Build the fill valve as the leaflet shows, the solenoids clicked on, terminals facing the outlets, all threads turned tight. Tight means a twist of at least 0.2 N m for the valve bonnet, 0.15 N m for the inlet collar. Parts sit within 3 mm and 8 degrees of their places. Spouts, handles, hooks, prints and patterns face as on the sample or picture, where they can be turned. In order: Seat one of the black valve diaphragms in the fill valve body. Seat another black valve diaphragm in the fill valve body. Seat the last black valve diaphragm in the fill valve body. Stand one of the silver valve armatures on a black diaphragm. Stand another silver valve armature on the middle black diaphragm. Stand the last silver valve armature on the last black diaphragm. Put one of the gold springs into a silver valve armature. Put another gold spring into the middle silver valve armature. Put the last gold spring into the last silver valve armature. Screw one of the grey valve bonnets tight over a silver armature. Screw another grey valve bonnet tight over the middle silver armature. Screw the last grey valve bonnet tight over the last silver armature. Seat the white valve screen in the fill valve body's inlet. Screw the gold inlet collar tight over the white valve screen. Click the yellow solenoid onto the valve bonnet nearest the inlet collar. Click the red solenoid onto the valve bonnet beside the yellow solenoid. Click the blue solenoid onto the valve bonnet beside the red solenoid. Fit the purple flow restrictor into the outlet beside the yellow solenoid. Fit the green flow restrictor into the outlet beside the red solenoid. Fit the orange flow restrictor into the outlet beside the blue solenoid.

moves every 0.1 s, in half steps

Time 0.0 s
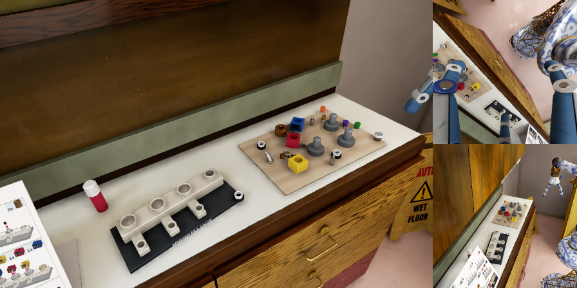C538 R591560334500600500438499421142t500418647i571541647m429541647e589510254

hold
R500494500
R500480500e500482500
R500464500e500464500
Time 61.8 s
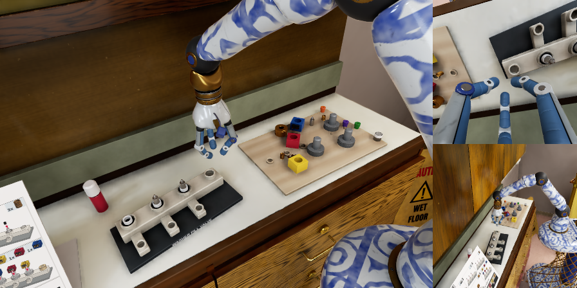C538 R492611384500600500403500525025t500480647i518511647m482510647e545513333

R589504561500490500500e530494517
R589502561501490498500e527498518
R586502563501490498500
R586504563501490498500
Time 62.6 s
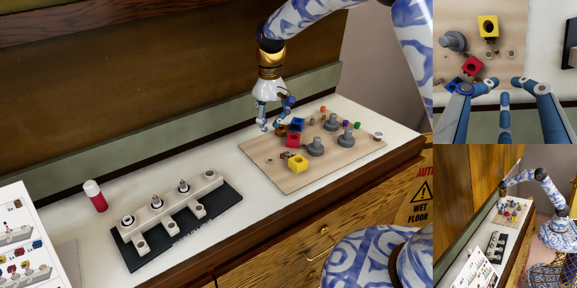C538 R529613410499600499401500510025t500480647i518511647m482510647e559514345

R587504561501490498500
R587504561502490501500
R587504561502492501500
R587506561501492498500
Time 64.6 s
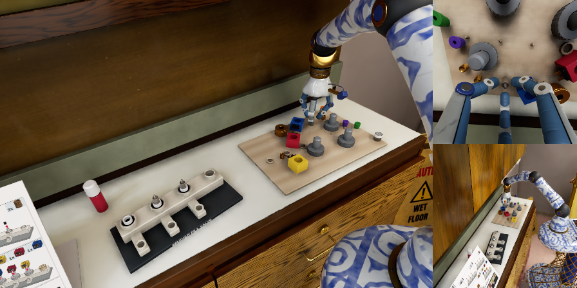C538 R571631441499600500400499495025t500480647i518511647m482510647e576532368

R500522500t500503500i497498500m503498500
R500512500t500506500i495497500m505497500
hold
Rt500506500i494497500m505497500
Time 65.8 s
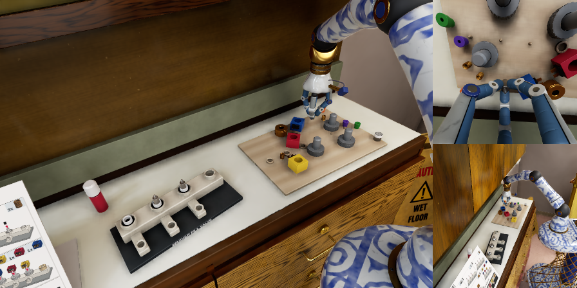C538 R571625441499600500400499495008t500488646i511506647m489506646e576531367

R484428486
R464436475
R440454460
R423474447
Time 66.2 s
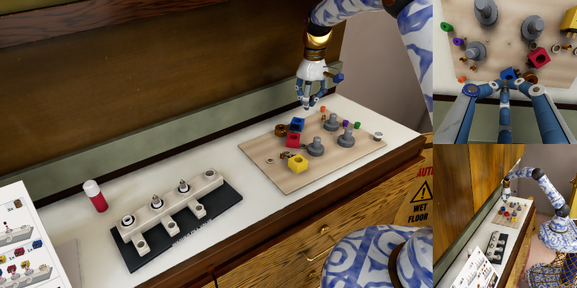C538 R564614435499600501400499495008t500488646i511506647m489506646e573523359

R417488441
R415494440
R413498439
R411500439
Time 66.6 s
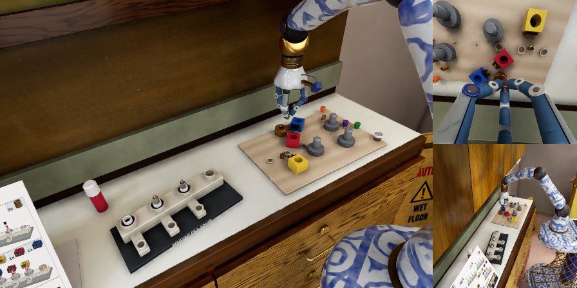C538 R545612422500600501400500495008t500488646i511506647m489506646e566516351

R413500439
R415498440
R415498440
R414500437
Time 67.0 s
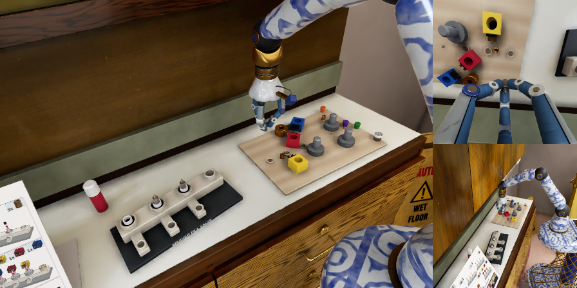C538 R524612407500600500400500495008t500488646i511506647m489506646e559513344

R412500437
R413498439499498502500
R413498439e463500474
R415500440
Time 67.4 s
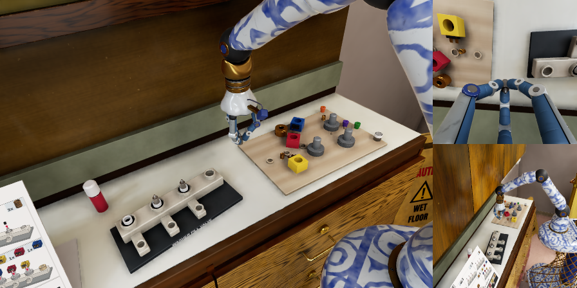C538 R505612393500600500400500494008t500488646i511506647m489506646e552512338

R413500439
R415500440
R413500439
R413500439
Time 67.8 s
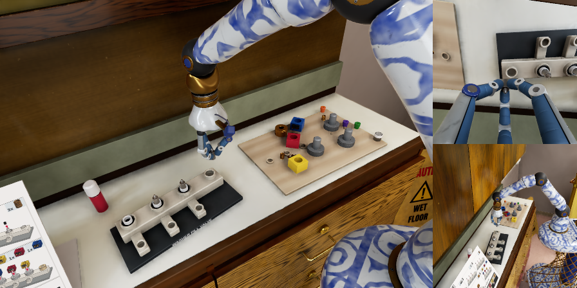C538 R486612380500600500400500494008t500488646i511506647m489506646e543514333

R414500437
R416500438
R415500440
R413500439500498500500
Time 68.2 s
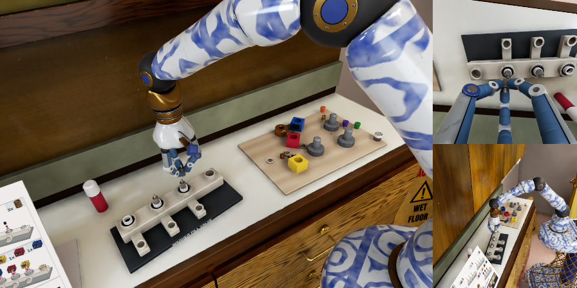C538 R467612366500600500400500494008t500488646i511506647m489506646e534519329

R414500437
R414500437
R415502440499500502500
R418504443
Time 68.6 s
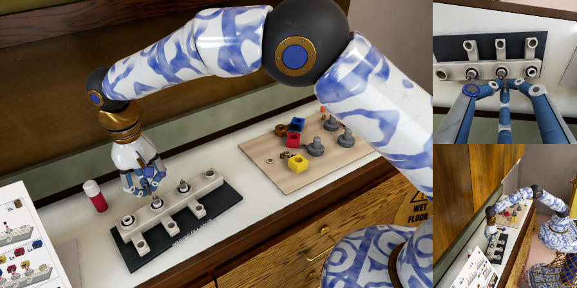C538 R448612353500600500400500494008t500488646i511506647m489506646e522528325

R425508448
R436514454
R459518471
R481518487
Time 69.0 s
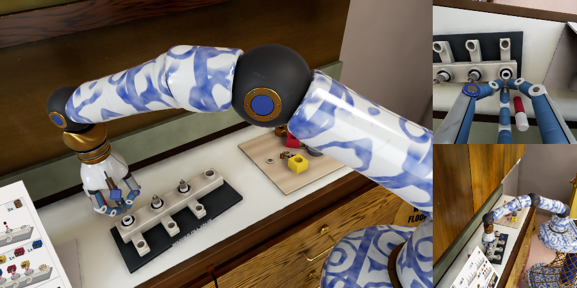C538 R436616345500600500400500494008t500488646i511506647m489506646e513538322

R495512496
hold
hold
hold
R502506501
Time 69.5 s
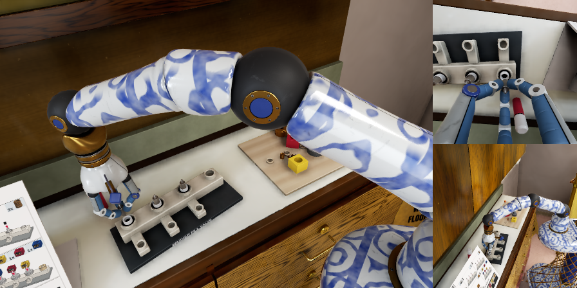C538 R436617344500600500400500494008t500488646i511506647m489506646e513539321

R502514501
R502520501
R502522501
R502520501
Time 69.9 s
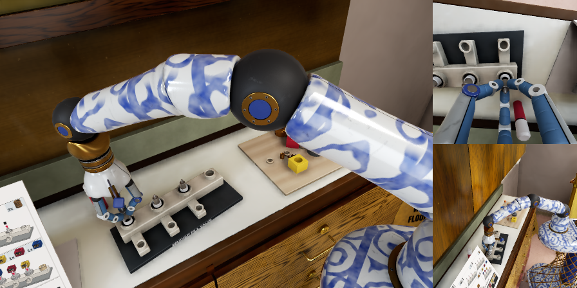C538 R436620344500600500400500494008t500488646i511506647m489506646e512540322

R500516500
R500512500
R500508500
R500504500
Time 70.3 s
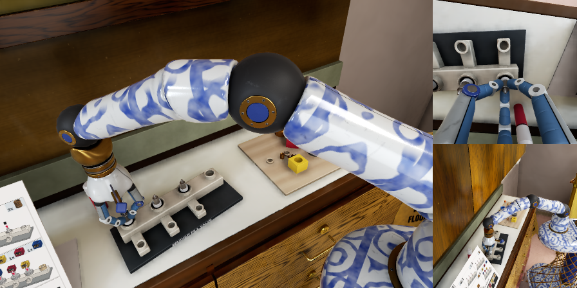C538 R436624344500600500400500494008t500488646i511506647m489506646e512541322

hold
R500500500
hold
Rt500507497i491494495m509495495
